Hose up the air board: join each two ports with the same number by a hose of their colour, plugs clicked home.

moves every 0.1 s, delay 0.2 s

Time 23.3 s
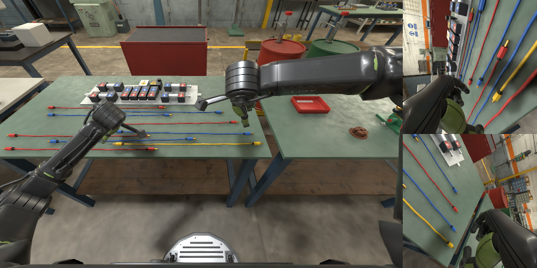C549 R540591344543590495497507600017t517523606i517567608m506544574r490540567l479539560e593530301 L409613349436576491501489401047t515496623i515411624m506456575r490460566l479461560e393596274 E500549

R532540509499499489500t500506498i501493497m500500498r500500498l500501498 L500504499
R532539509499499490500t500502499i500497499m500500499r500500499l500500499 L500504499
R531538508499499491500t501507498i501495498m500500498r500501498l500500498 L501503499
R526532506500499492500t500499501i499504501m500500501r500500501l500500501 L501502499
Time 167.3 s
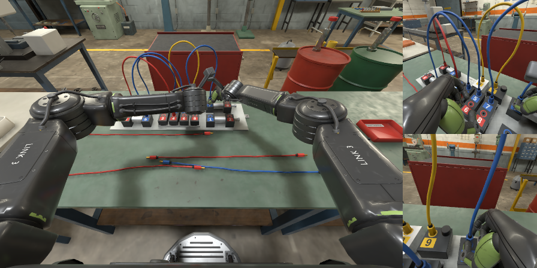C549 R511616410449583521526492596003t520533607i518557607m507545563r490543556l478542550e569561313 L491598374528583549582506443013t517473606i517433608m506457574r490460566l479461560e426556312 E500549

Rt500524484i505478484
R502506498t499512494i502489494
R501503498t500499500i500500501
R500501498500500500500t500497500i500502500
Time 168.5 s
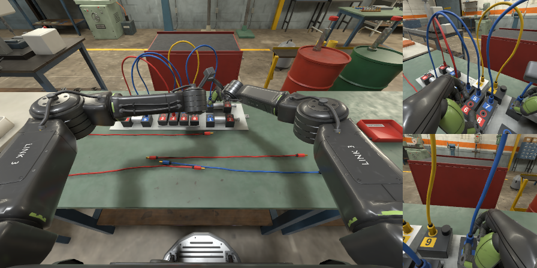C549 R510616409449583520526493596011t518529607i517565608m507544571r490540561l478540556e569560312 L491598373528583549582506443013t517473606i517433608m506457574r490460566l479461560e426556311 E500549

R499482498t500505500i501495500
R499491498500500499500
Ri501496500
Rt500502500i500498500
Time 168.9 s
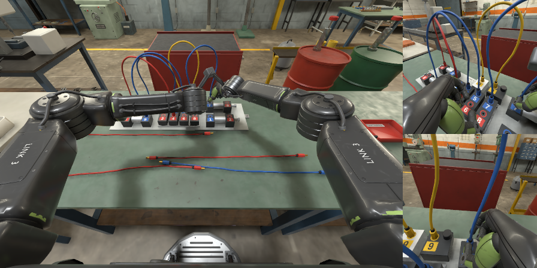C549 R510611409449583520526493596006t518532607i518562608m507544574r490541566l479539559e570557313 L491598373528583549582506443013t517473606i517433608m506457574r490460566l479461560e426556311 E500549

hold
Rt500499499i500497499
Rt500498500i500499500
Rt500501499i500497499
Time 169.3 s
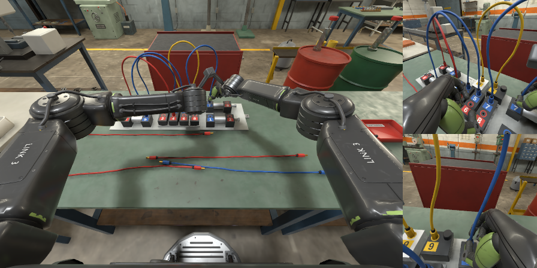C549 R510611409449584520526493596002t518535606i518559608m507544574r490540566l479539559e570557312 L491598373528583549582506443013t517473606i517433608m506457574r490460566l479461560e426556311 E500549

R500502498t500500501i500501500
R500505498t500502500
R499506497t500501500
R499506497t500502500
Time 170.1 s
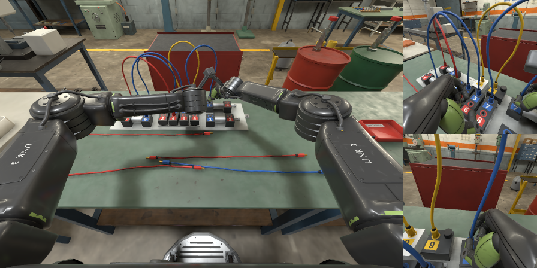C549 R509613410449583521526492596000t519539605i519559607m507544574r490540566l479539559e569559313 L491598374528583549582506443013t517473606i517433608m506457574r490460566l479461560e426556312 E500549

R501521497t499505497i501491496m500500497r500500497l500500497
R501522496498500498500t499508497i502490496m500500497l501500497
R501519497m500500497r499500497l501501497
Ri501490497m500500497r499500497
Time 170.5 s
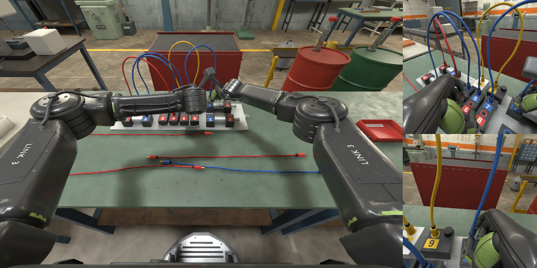C549 R509615410449583521526492596000t520538603i519558605m507544571r491540563l479539557e568560314 L491598374528583549582506443013t517473606i517433608m506457574r490460566l479461560e426556312 E500549

R500518497m500500497r500500497l500500498
Rm500500497r500501497l500500498
hold
Rm500500497r500501497l500501498
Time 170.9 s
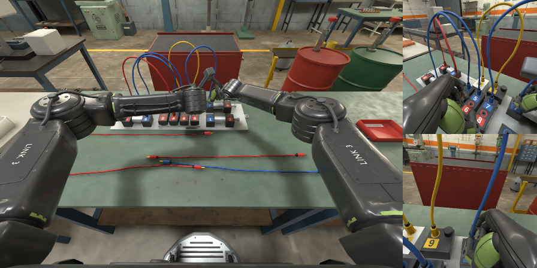C549 R509615411449584521526491596000t520538603i519558605m507544567r490541560l479539554e568560314 L491598374528583549582506443013t517473606i517433608m506457574r490460566l479461560e426556312 E500549

hold
hold
Rm500501498r500501499l500501499
hold
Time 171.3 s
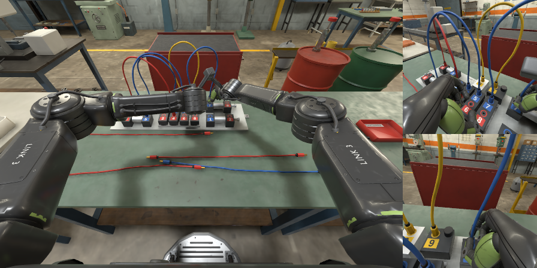C549 R509615411449584521525491596000t520538603i519558605m507545563r490542557l478541552e568560314 L491598374528583549582506443013t517473606i517433608m506457574r490460566l479461560e426556312 E500549

hold
R502514497
R502508498498501500500t499508498r499501499
R502503499t499505499i501494498m500500502r500500501l500500501
R502498500t498498502i500501501m500499506r500499504l501499504
R505494499500500500500t498491503i499508502m499499510r500498508l501498507e503495500 L500498497
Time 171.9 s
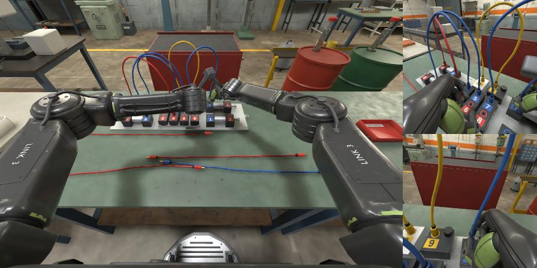C549 R509614410449584520526492596000t520538604i519557606m507545563r490543556l478541551e568560313 L491598374528583549582506443013t517473606i517433608m506457574r490460566l479461560e426556312 E500549

R510490497t497490503i498510502m499499508r500499504e510490498 L499498495
R515484492t498490503m500500505r500500502l500500503e519489497 L498499492
R520479487t499496500m500500502r500500502l500500502e527488495 L497500489
R524476481t500500499e535484491 L496500486
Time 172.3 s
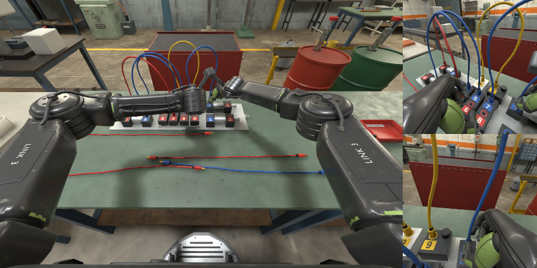C549 R512612409449584520526493596011t518529607i517565608m506543573r490541563l479539558e573556312 L490599372528583549582506443013t517473606i517433608m506457574r490460566l479461560e425556311 E500549

R527473475r500500502e539482487 L495499485
R526475468i500499500e542480481 L495500484
R523482460r500499501e542486478 L495502483
R513489452e539494477 L495501484
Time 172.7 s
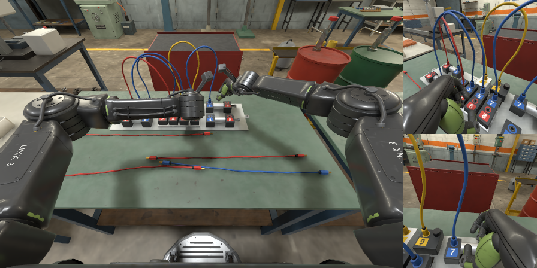C549 R524601399449584521526492596013t517527606i517567608m506543574r490541565l479539560e590548306 L488599366528583549582506443013t517473606i517433608m506457574r490460566l479461560e422557310 E500549

R503493448e530496480 L496499487
R497500447 L495501489
R496503447 L494501490499501501500
R500503449498499496500 L490501491497503503500
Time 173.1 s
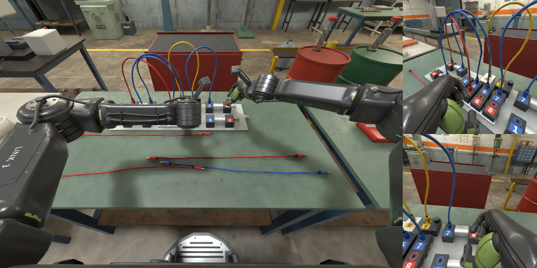C549 R528597377450584521526492596012t517528606i517566608m506543574r490540566l479539560e605545296 L486599361528583549582506443013t517473606i517433608m506457574r490460566l479461560e419557309 E500549

R506506454497498491500 L484504490495506507500e487491495
R512506467497497488500 L479505492493508510500e482490493
R516507481496496486500 L477505494492509512500e484492493
R517508490495496485500 L476507495491509513500e484492493
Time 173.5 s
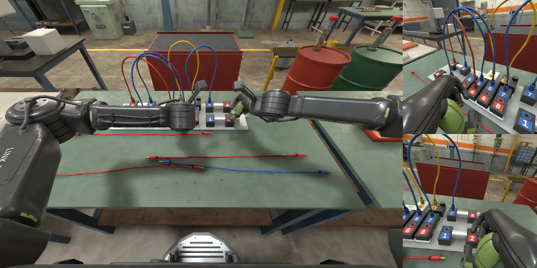C549 R530600360456588518524492597012t517528606i517566608m506543574r490540566l479539560e612545290 L481601357524587543577509437013t517473606i517433608m506457574r490460566l479461560e413555307 E500549

R518507495495496485500e499496500 L477506496491509513500e486491493
R519506497496497485500e497490501 L476505496491509513500
R519506497497497485500 L477506496491510513500
R518506496497497485500 L477507495491510513500
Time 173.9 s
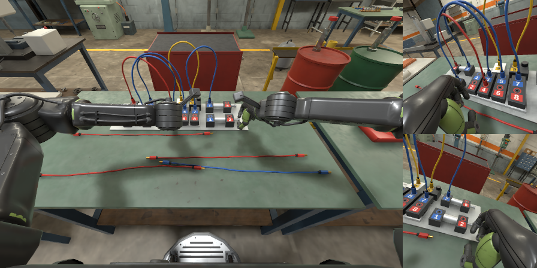C549 R539603356476596511517493598012t517528606i517566608m506543574r490540566l479539560e612541289 L471604355512595528566514426013t517473606i517433608m506457574r490460566l479461560e407551304 E500549

R518507496496497485500 L477506496491509513500
R518506497496496485500 L478506496491509513500
R519507497496497486500 L478506496491509513500
R519507497497497486500 L478507496491509513500e493492495
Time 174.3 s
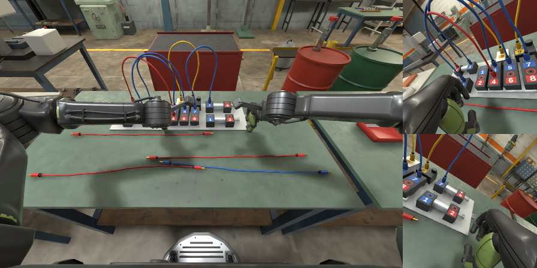C549 R548607355498600505511495599012t517528606i517566608m506543574r490540566l479539560e611538290 L460608353495599514551514415013t517473606i517433608m506457574r490460566l479461560e402549301 E500549

R519507497497497485500 L478507496491510513500
R518507497496497485500 L478506496492510513500
R518507496496497486500 L478507495492509513500
R519507496497497486500 L478508495491509513500
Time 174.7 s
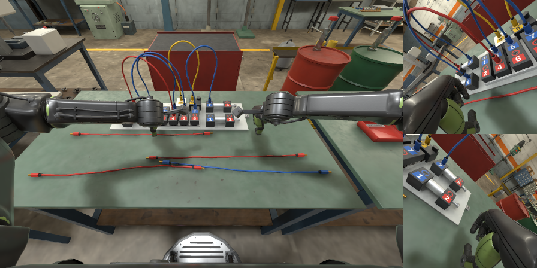C549 R559610353522598499505499600012t517528606i517566608m506543574r490540566l479539560e609536291 L448611351475597502533510406013t517473606i517433608m506457574r490460566l479461560e399546299 E500549

R519507497497497485500 L478507495491509513500
R519508497496497485500 L478507495491509513500
R518508496496496485500 L478508495492509513500e496496497
R518508496497496486500e497507505 L478508495492510512500e497496497
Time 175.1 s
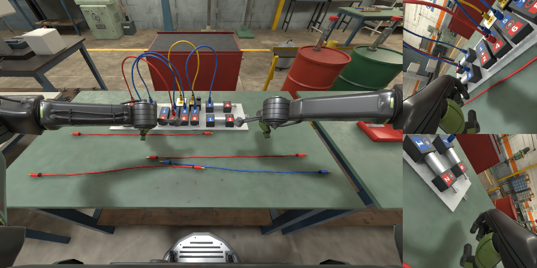C549 R568614352543590496501504600012t517528606i517566608m506543574r490540566l479539560e607536293 L438615349456589494518502402013t517473606i517433608m506457574r490460566l479461560e397545297 E500549

R518508496497497486500e499510504 L479507495492509512500
R516507497497498488500e498509504 L482506496493507511500
R512504497498498491500e498508503 L486504497494506508500
R507501498499499495500 L492502498497504505500
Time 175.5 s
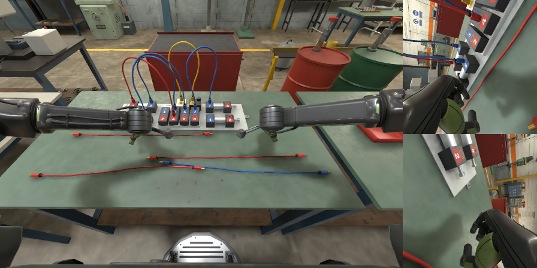C549 R576618351559580494497509600012t517528606i517566608m506543574r490540566l479539560e606539295 L429618347441580491506493400013t517473606i517433608m506457574r490460566l479461560e396545296 E500549

hold
R500499499 L500499498500500500500
hold
hold
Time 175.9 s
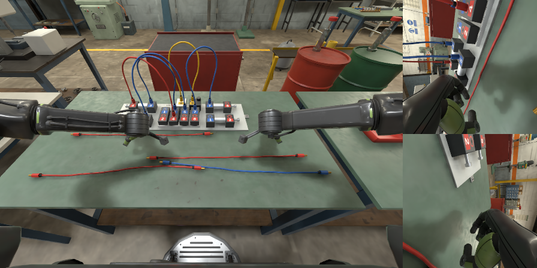C549 R578618351564576494497511599012t517528606i517566608m506543574r490540566l479539560e606540295 L426619347436576491502490401013t517473606i517433608m506457574r490460566l479461560e395545295 E500549

hold
hold
R499500500
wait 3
B498497500
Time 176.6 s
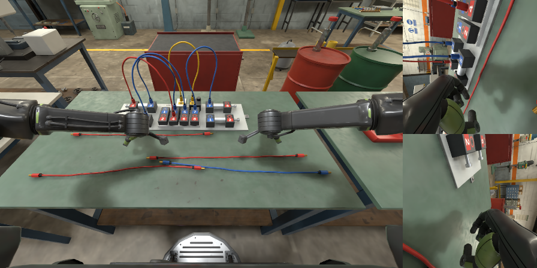C549 R578619351564576494497511599012t517528606i517566608m506543574r490540566l479539560e606540295 L426619347436576491502490401013t517473606i517433608m506457574r490460566l479461560e395545295 E500549

B492488500
B484474500
B476463500
B472457500
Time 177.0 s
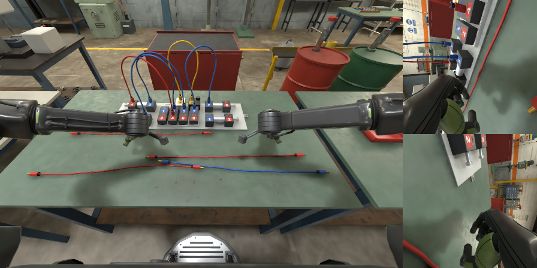C549 R579618350565576494497511599012t517528606i517566608m506543574r490540566l479539560e609540293 L427620346437577490502489401013t517473606i517433608m506457574r490460566l479461560e398545294 E500549

B473458500
L499500500 B478465500
B486478501
B494492501
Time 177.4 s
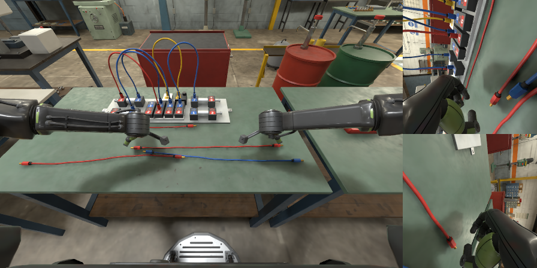C549 R577619351564577494497510599012t517528606i517566608m506543574r490540566l479539560e604541297 L425618347435576491502490401013t517473606i517433608m506457574r490460566l479461560e393545297 E500549

hold
hold
hold
hold
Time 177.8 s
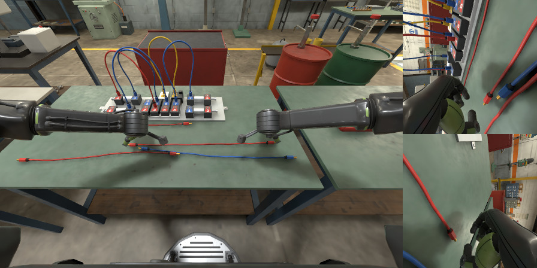C549 R578619351565576494497511599012t517528606i517566608m506543574r490540566l479539560e606540295 L426620347436576490502489401013t517473606i517433608m506457574r490460566l479461560e396545295 E500549

hold
hold
hold
hold
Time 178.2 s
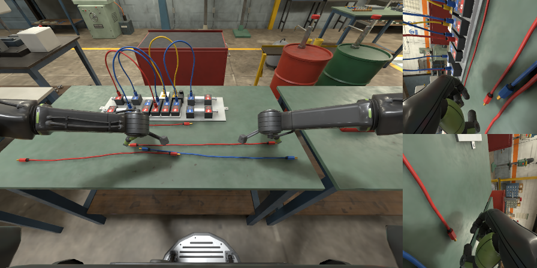C549 R578619351564577494497510599012t517528606i517566608m506543574r490540566l479539560e606540295 L426619347436576491502490401013t517473606i517433608m506457574r490460566l479461560e395545296 E500549

hold
L500515501
L501529503
L501526502
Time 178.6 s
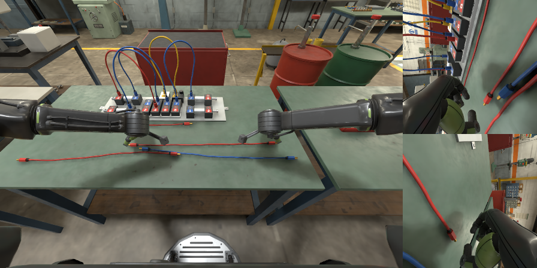C549 R578619351564576494497511599012t517528606i517566608m506543574r490540566l479539560e606541295 L426622347436576491502490401013t517473606i517433608m506457574r490460566l479461560e396546296 E500549

R500502499 L501514501
R500514499500501500500 L500505505
R501527500500502500500 L499501509
R501526500 L500499513
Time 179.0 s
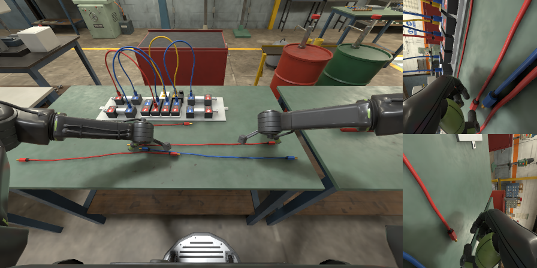C549 R578621351564577493497511599012t517528606i517566608m506543574r490540566l479539560e606542296 L426630349436576491502489401013t517473606i517433608m506457574r490460566l479461560e398551298 E500549

R499516499 L500501512e507499505
R499510499 L500504505
R500508498 L500505497
R500504498 L500504495
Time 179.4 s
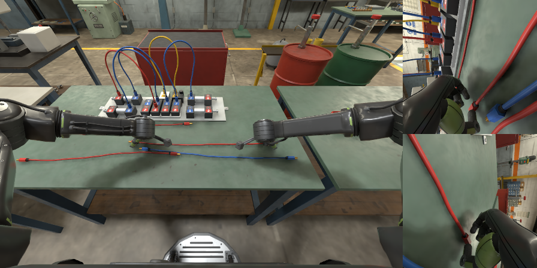C549 R578630351564576493499511599012t517528606i517566608m506543574r490540566l479539560e603547298 L426631353436576490502489401013t517473606i517433608m506457574r490460566l479461560e400551299 E500549

hold
hold
R500502499t500504500i500495500 Lt500495500i501505500
L499501499
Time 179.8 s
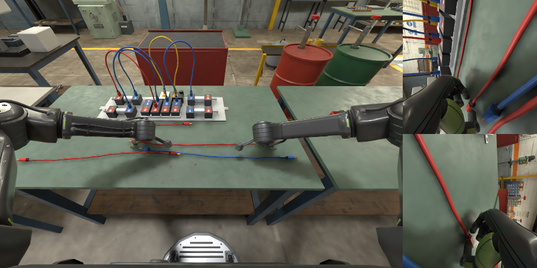C549 R578631351564576493499510599012t517528606i517566608m506543574r490540566l479539560e603548299 L426632353436576491502490401013t517473606i517433608m506457574r490460566l479461560e400552300 E500549

Rt500504500 Li501505500
Ri500495500 Li500505501
Rt500502500 L500501498t500499500
Rt500502500i500495500 Li500502500
